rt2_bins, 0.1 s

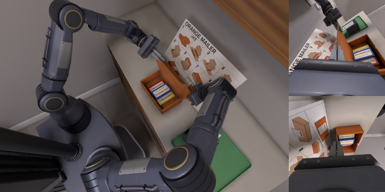R 563 -160 161, 3 40 -92, -99 10 1, 2. L 566 52 216, 13 -96 -26, -74 8 -66, 2. Base. Camera 231 -288 865, 21 35 -91, 78 -62 -6

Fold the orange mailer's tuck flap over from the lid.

0 128 128 128 128 128 128 255 126 128 127 126 107 128 255 128 128 128
